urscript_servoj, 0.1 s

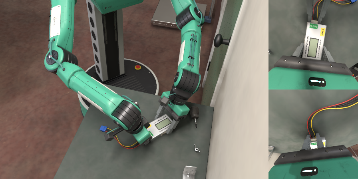R joints 63 27 -50 54 -106 91 -76, 759 -254 815, -2 34 -94, -100 -7 0, 21. L joints 69 -10 -60 36 68 -74 -47, 740 -154 815, 3 -41 -91, -100 -7 0, 65. Torso joints 581. Camera 1237 -562 1708, -59 33 -74, 49 87 0
servoj([1.1049, 0.4632, -0.8752, 0.9391, -1.8485, 1.5876, -1.3293]) # right
rq_move(205) # right
servoj([1.2060, -0.1799, -1.0501, 0.6369, 1.1937, -1.2985, -0.8271]) # left
rq_move(105) # left
set_torso([0.581])

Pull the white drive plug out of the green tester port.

servoj([1.1078, 0.4663, -0.8801, 0.9451, -1.8543, 1.5892, -1.3251]) # right
rq_move(232) # right
servoj([1.2017, -0.1668, -1.0502, 0.6611, 1.1909, -1.3009, -0.8168]) # left
rq_move(128) # left
